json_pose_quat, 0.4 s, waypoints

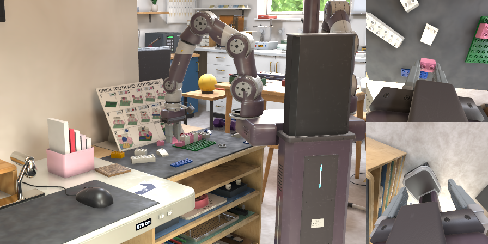R 313 -232 856, 0 0 -100, -33 -95 0, 94. L 211 449 809, -1 0 -100, 56 -83 -1, 31. Base. Camera -1666 717 1319, 96 -16 -23, -16 -99 0
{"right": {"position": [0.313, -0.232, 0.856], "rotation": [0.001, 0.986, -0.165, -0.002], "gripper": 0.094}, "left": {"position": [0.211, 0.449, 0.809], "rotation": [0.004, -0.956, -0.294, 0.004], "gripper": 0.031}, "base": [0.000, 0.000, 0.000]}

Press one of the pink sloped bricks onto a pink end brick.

{"right": {"rotation": [0.000, 0.986, -0.165, -0.003]}, "left": {"position": [0.300, 0.420, 0.807], "rotation": [0.000, -0.993, 0.122, 0.000], "gripper": 0.021}}
